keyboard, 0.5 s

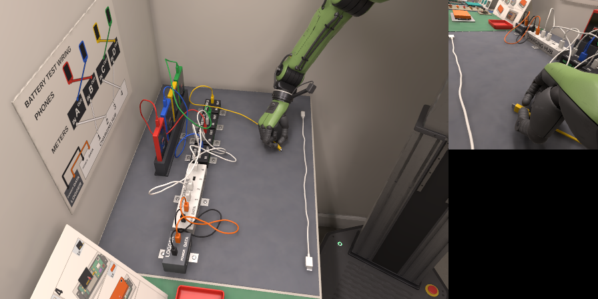R 164 817 784, 20 90 -39, -79 -8 -60, 0, tips 17 37 107, 18 58 108, 7 43 74, -10 40 66. Base. Camera 824, 0 73 69, 100 0 0

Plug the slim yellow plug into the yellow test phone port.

> a6 f2 s3 e1
